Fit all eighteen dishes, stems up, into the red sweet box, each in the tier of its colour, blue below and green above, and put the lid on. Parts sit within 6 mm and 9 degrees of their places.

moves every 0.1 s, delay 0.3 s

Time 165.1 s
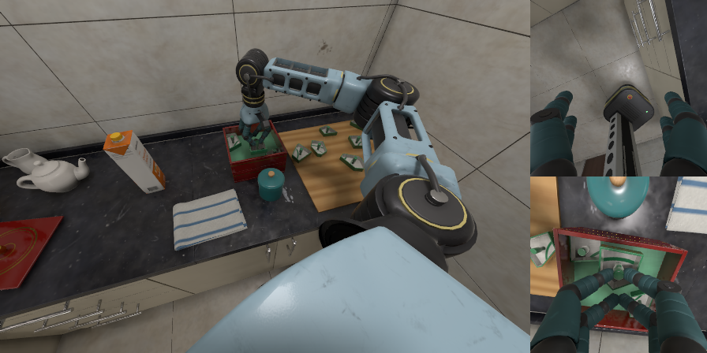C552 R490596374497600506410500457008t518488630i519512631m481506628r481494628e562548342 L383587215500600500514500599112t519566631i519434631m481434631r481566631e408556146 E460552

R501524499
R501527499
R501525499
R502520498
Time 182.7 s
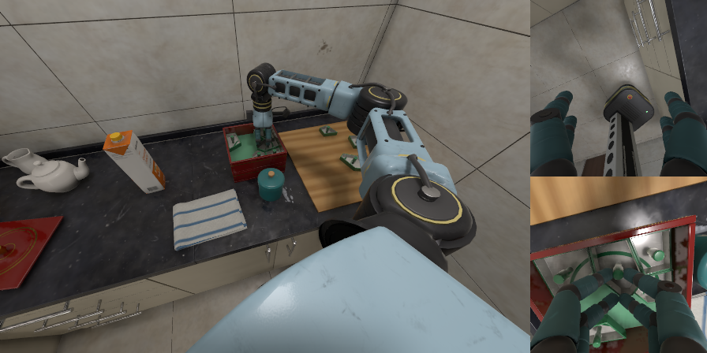C552 R497609385500600499506499400010t519487630i519513631m481507629r481493629e560553342 L383587215500600500514500599112t519566631i519434631m481434631r481566631e408556146 E460552

hold
hold
Rt500504498i500493497m500496498r500504498
Rt500499500i500499500m500501500r500499500
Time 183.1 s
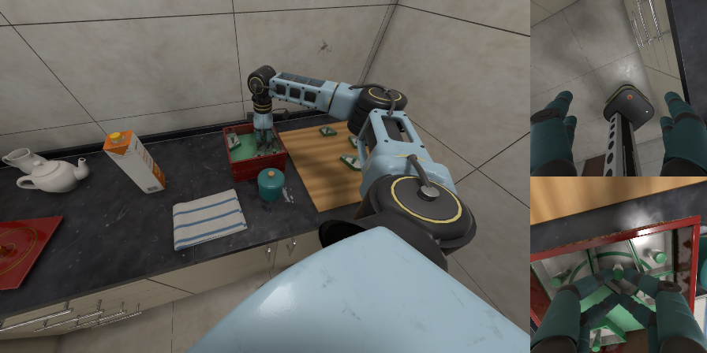C552 R497609385500600499506499400008t519488630i519512630m481506629r481494628e560553342 L383587215500600500514500599112t519566631i519434631m481434631r481566631e408556146 E460552

Rt500498500i500502500m500502500r500498500
Rt500497500i500503500m500503500r500497500
hold
Rt500499500
R501493499i500501500m500505501r500495501
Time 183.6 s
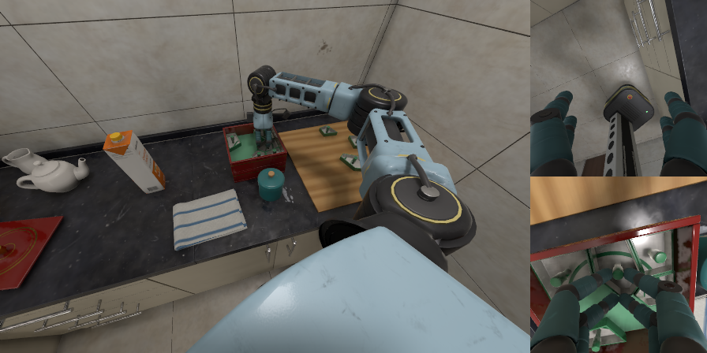C552 R497609385500600499506499400014t519484630i519515631m481508629r481491629e560553342 L383587215500600500514500599112t519566631i519434631m481434631r481566631e408556146 E460552

R501482499m500506502r500494502
R501472499i500501501m500506502r500494502
R501468500
R500473500t500499501m500503501r500497501
R500483500
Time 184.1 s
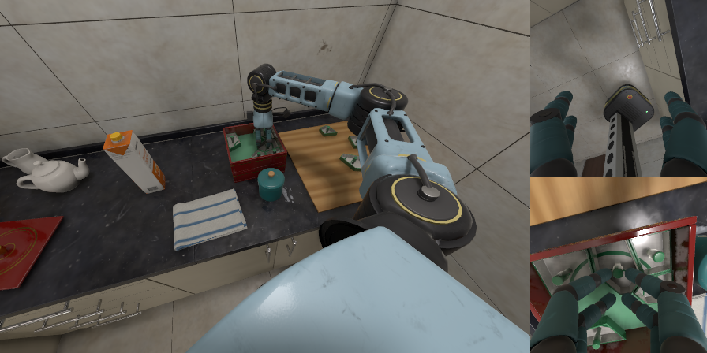C552 R497606385500600499506499400016t519484630i519516631m481513630r481487630e560552342 L383587215500600500514500599112t519566631i519434631m481434631r481566631e408556146 E460552

hold
R501498499
hold
hold
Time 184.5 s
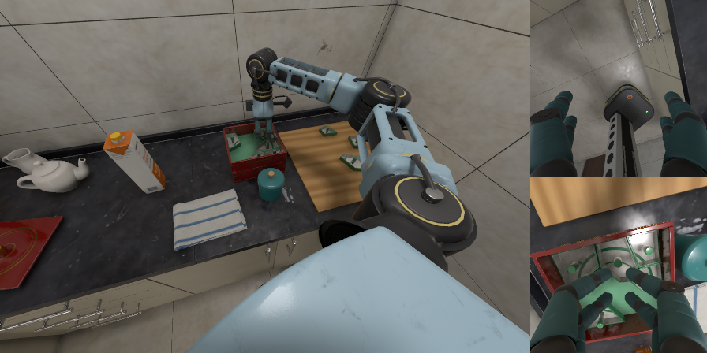C552 R497598385500600499506499400018t519483631i519517632m481516631r481483631e560550342 L383587215500600500514500599112t519566631i519434631m481434631r481566631e408556146 E460552

B500499501
B496495505
B490486513
B482475524
B476465534
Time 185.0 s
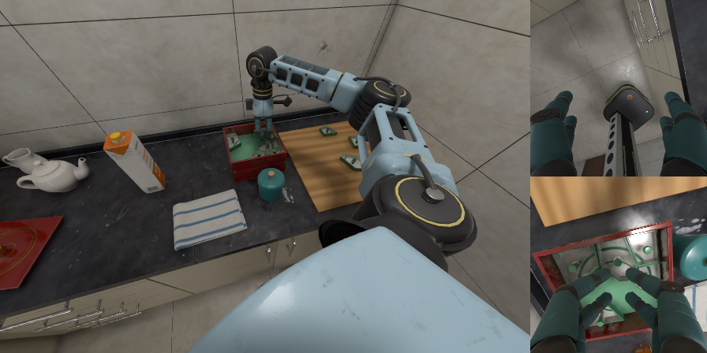C552 R497598385500600499506499400018t519483631i519517632m481517631r481483631e560550342 L383587215500600500514500599112t519566631i519434631m481434631r481566631e409556146 E460552

B470456541
B466450547
B463445552
B463443554
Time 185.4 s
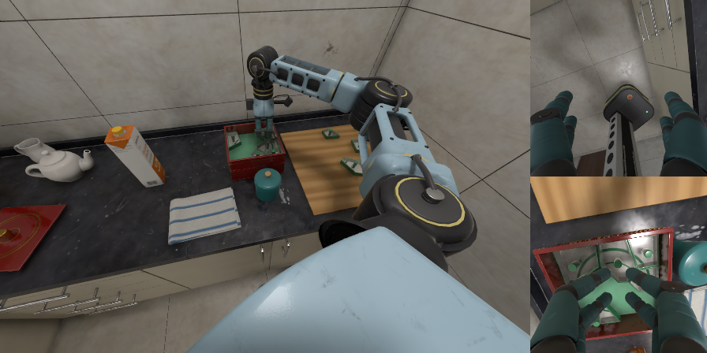C552 R498598385500600499506499400018t519483631i519517632m481517631r481483631e561550342 L383587215500600500514500599112t519566631i519434631m481434631r481566631e409556146 E460552

B463443553
B465446551
B467451547
B471458540
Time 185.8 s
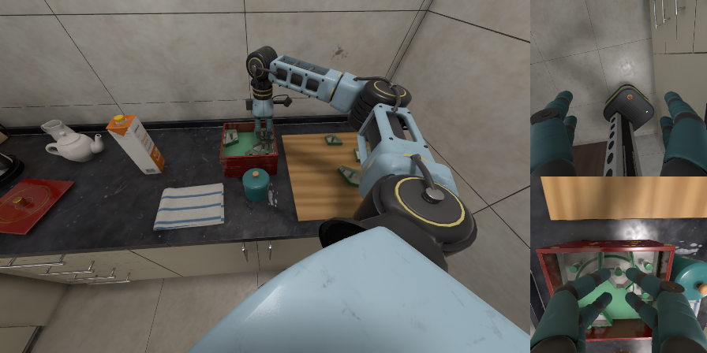C551 R497598385500600499506499400018t519483631i519517632m481517631r481483631e559550343 L383587215500600500514500599112t519566631i519434631m481434631r481566631e408556147 E460552

B477467532
B484477523
B491487513
hold
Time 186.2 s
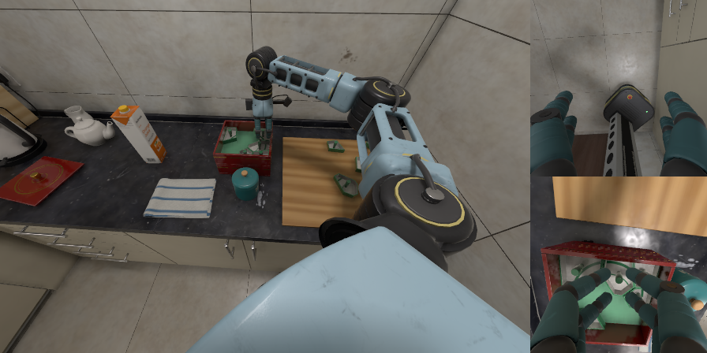C552 R496598385500600499506499400018t519483631i519517632m481517631r481483631e558550343 L382587215500600500514500599112t519566631i519434631m481434631r481566631e407556147 E460552

hold
hold
hold
hold
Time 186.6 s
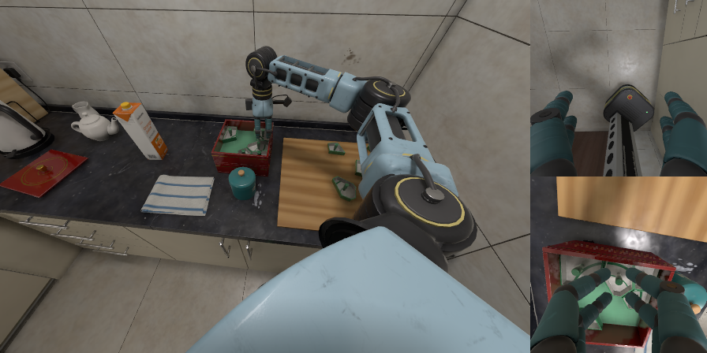C552 R497598385500600499506499400018t519483631i519517632m481517631r481483631e559550342 L383587215500600500514500599112t519566631i519434631m481434631r481566631e408556146 E460552

hold
hold
hold
R514501500t500498500i500503500m500503500r500497500
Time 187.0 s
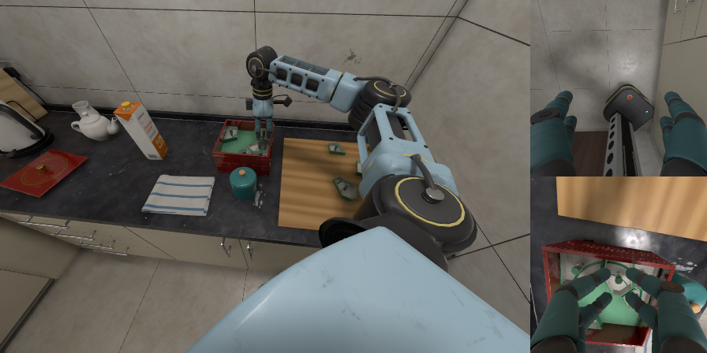C552 R497598385500600499506499400018t519483631i519517632m481517631r481483631e559550342 L383587215500600500514500599112t519566631i519434631m481434631r481566631e408556146 E460552

R530503502
R552505503
R567508505500501499500
R577510505
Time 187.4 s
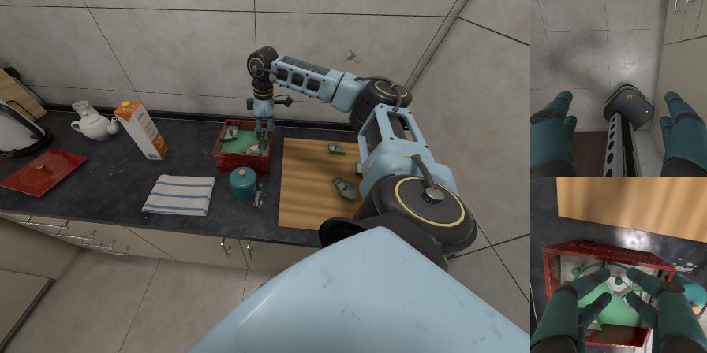C552 R501598385500600499506499400021t519481631i519518632m481519631r481481631e563550341 L383587215500600500514500599112t519566631i519434631m481434631r481566631e409556146 E460552

R580511506500501498500
R581512505
R580512506501501498500
R580513505
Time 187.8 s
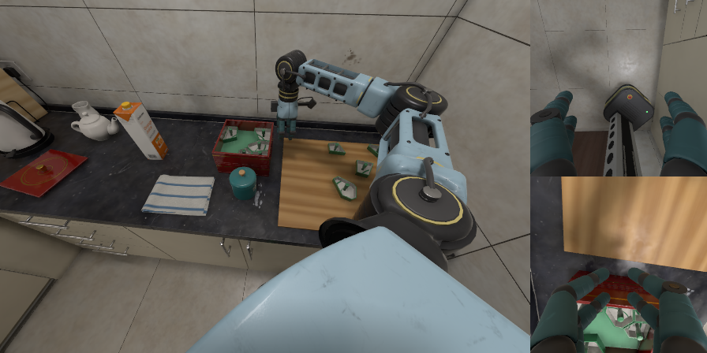C552 R523602387501600499505499400022t519481631i519520632m481520631r481480631e578550334 L383587215500600500514500599112t519566631i519434631m481434631r481566631e408556146 E460552

R580513505501501498500
R580513505
R580513505500501497500
R580513506
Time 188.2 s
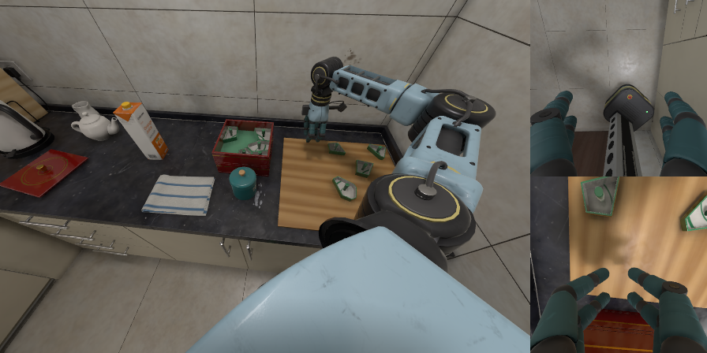C552 R550606389502600500505499400022t519481631i519520632m481520631r481480631e589549325 L383587215500600500514500599112t519566631i519434631m481434631r481566631e408556146 E460552

R580513506
R580512506501500498500e509500490
R580513505e505502495
R579513505501501498500e500504500
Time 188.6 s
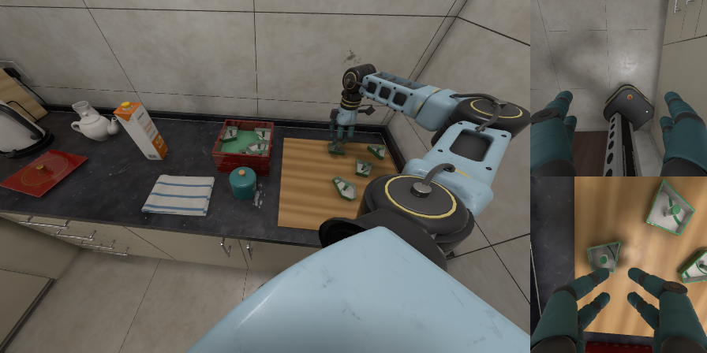C552 R576611391504600499504499400023t519481631i519520632m481520631r481480631e595547319 L383587215500600500514500599112t519566631i519434631m481434631r481566631e408556147 E460552

R577512505501501498500
R565510504
R549507503
R529504502501500498500
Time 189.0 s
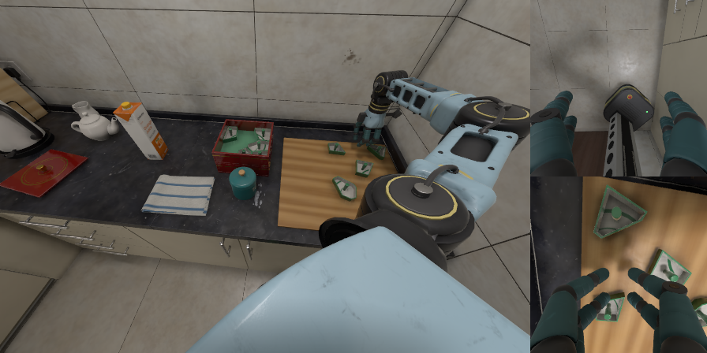C552 R603615393505600499503499400023t519481631i519520632m481520631r481480631e595548318 L383587215500600500514500599112t519566631i519434631m481434631r481566631e408556147 E460552

hold
hold
hold
hold
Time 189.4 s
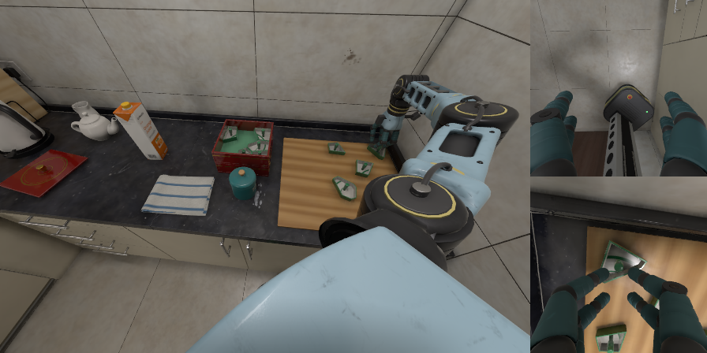C552 R616617394506600500503500400023t519481631i519520632m481520631r481480631e592549321 L383587215500600500514500599112t519566631i519434631m481434631r481566631e408556146 E460552

hold
hold
R499500499
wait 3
R499506499
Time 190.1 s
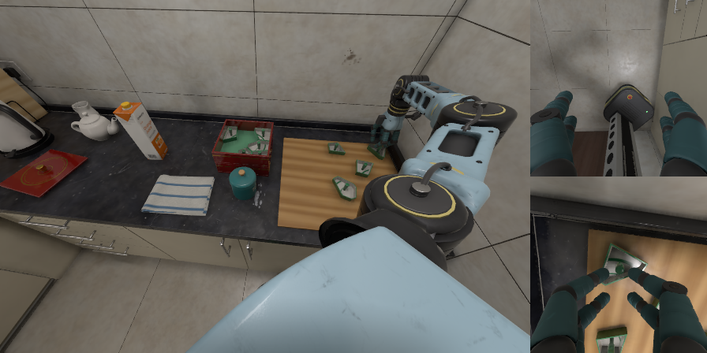C552 R616618394507600500503500400023t519481631i519520632m481520631r481480631e592549321 L383587215500600500514500599112t519566631i519434631m481434631r481566631e408556147 E460552

R499512498
R498517498
R499516498
R499511498
hold
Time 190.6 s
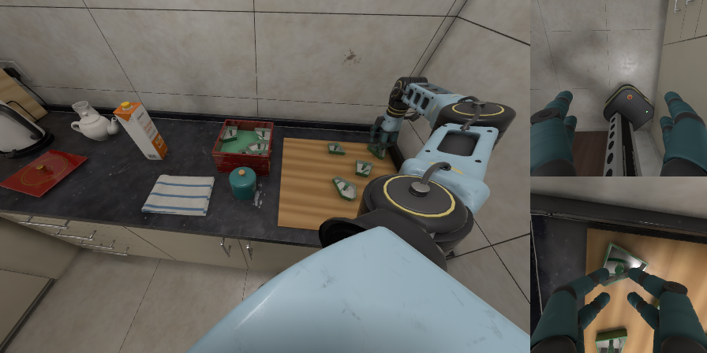C552 R616620394507600500503500400023t519481631i519520632m481520631r481480631e592550322 L383587215500600500514500599112t519566631i519434631m481434631r481566631e408556147 E460552

hold
hold
Rt500506500i500494500m500495500r500505500
hold
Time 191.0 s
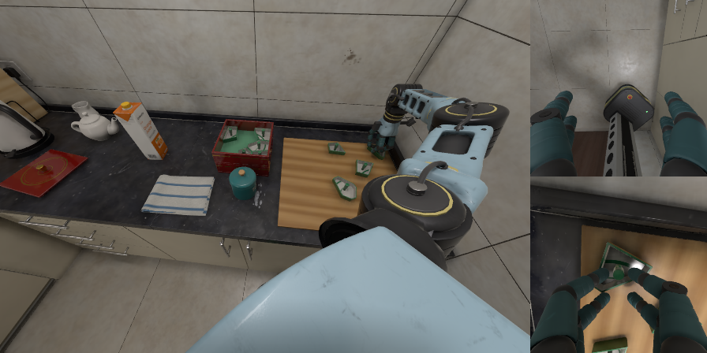C552 R615624394507600500503500400023t519481631i519520632m481520631r481480631e592550322 L383587215500600500514500599112t519566631i519434631m481434631r481566631e408556147 E460552

Rt500506500i500494500m500495500r500505500
Rt500501500i500498500m500498500
R500497499t500504498i500493497m500494498r500505498
R500484499t500508497i500487495m500489496r500510496
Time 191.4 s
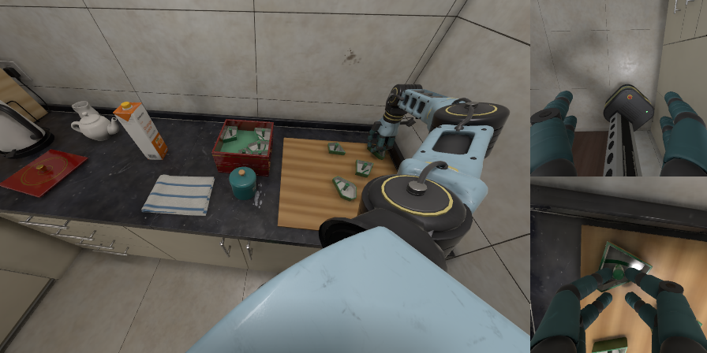C552 R615624394507600500503500400012t519486632i519515632m481515631r481485631e592550322 L383587215500600500514500599112t519566631i519434631m481434631r481566631e408556147 E460552

R496470500500499500500t500509496i500486494m500488495r500511495
R478460500500495500500
R457459501500488500500
R436467501500479500500t500508497m500496498r500504499
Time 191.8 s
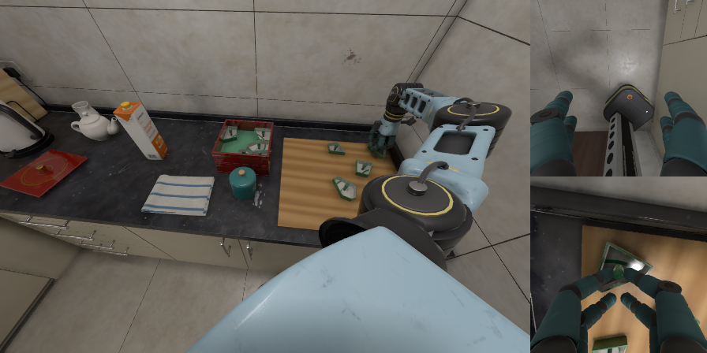C552 R615620394507600500503500400009t519488631i519513631m481507628r481493628e593549321 L383587215500600500514500599112t519566631i519434631m481434631r481566631e408556146 E460552

R425476501500472500500m500497499
R419483501500467501500
R418486501500464501500
R418487501500464501500t500507498i500488496r500503499
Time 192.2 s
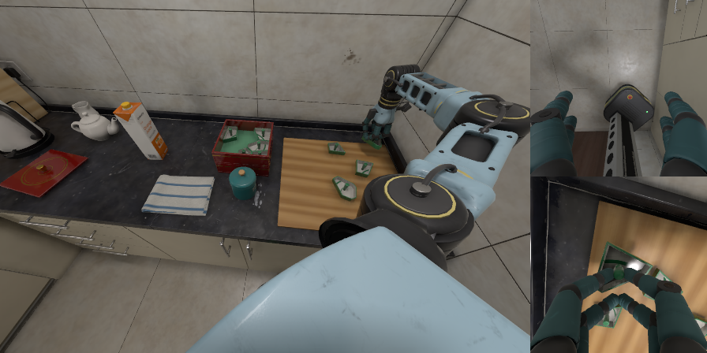C552 R598609395507600502522500402009t519488631i519513631m481506628r481493628e595547318 L383587215500600500514500599112t519566631i519434631m481434631r481566631e408556147 E460552

R418487501500463501500i500489496m500497499r500502499
R419487501499464501500t500506498m500498499
R420487501499464501500i500490496m500499500r500501500
R420487502500464501500t500505498i500492497m500501500r500499500
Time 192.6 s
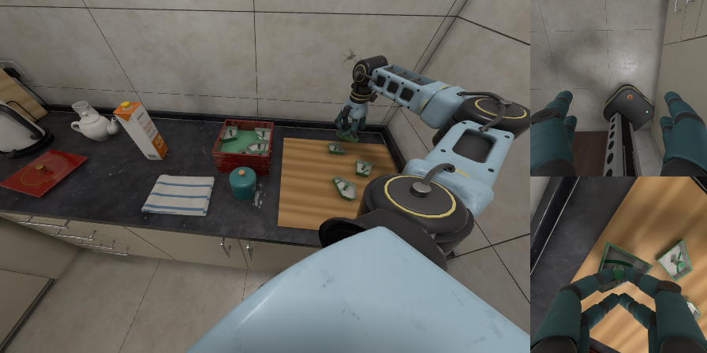C552 R571604395506600505559500419009t519488631i519513631m481506628r481493628e593547321 L383587215500600500514500599112t519566631i519434631m481434631r481566631e408556147 E460552

R421487503500464501500t500504498i500493497e467503528 Le500500499
R422486504500464501500t500504499r500498501e463501529
R422486504500464501500
R422489504500464501500t500506498i500490496m500498499r500502499
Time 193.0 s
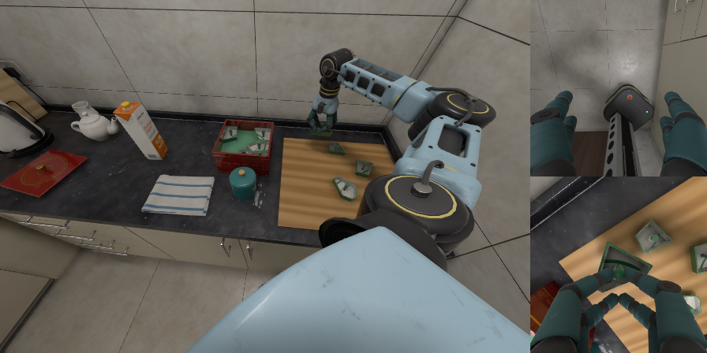C552 R544600396504600506587500450009t519488631i519513631m481508629r481492629e584550329 L383587215500600500514500599112t519566631i519434631m481434631r481566631e408556146 E460552

R422492505500464501500i500491497r500502499
R422495506500464501500t500505498i500492497m500499500r500501499
R422497507501465501500
R422498507501467501500m500500501
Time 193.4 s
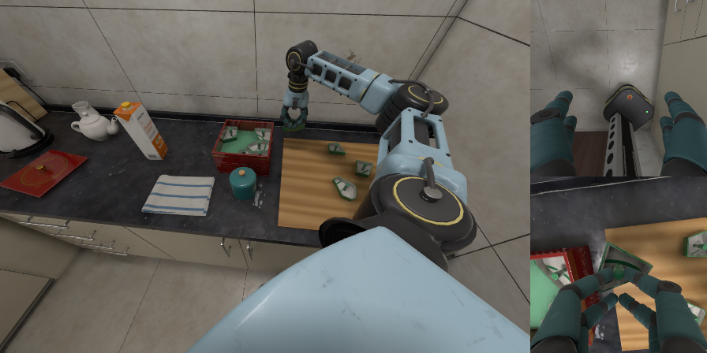C552 R519597398501600506599500489009t519488631i519513631m481507628r481492629e569550339 L383587215500600500514500599112t519566631i519434631m481434631r481566631e408556146 E460552

R424499507501470501500
R434500505501477501500
R449500504501486500500
R470500502501493500500r500499501
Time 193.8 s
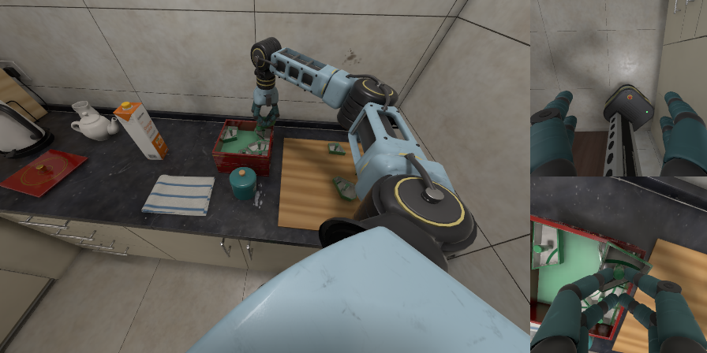C552 R493596401498600506596500528009t519488631i519513631m481507629r481492628e548550344 L383587215500600500514500599112t519566631i519434631m481434631r481566631e408556146 E460552

R487499501i500493498m500501500
Rt500504499
hold
Ri500494498m500501500r500499500
